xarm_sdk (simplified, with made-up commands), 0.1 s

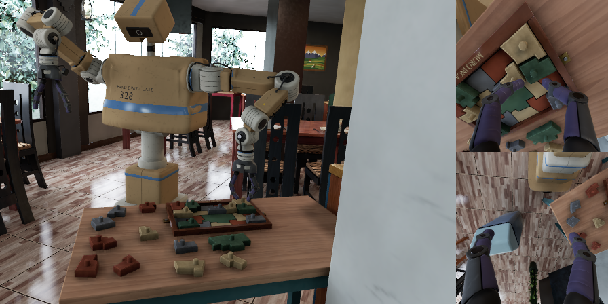R 358 -197 1089, 0 0 -100, 0 100 0, 126, tips 0 -74 146, 0 74 147. L 140 467 789, 1 -1 -100, -1 100 -1, 30, tips 0 25 146, 0 -21 147. Base. Camera 1349 796 1261, -92 -30 -23, -32 95 5
right.set_servo_cartesian([358.2, -196.7, 1089.3, -180.0, -0.1, 180.0])
right.set_gripper_position(850)
right.move_thumb(0.0, -74.4, 146.1)
right.move_index(0.0, 73.6, 146.7)
left.set_servo_cartesian([139.7, 467.5, 789.2, -179.6, 0.6, -179.4])
left.set_gripper_position(200)
left.move_thumb(0.0, 25.0, 146.1)
left.move_index(0.0, -21.3, 146.7)
base.move(0.0, 0.0, 0.0)

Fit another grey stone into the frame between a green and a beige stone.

right.set_servo_cartesian([358.4, -196.7, 1089.2, -180.0, -0.1, 180.0])
left.set_servo_cartesian([174.7, 459.3, 796.8, -179.6, 0.6, -175.4])
left.set_gripper_position(306)
left.move_thumb(0.0, 31.3, 145.8)
left.move_index(0.0, -30.3, 146.7)
base.move(0.2, -0.1, 0.0)
